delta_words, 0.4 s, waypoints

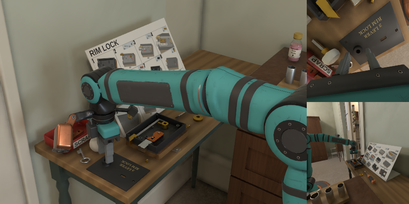R -133 688 894, 0 100 0, 51 0 -86, 41. Base. Camera 725, 0 50 87, 100 -1 0

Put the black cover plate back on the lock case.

R down 21 away 1 tipaway 0 B500500500
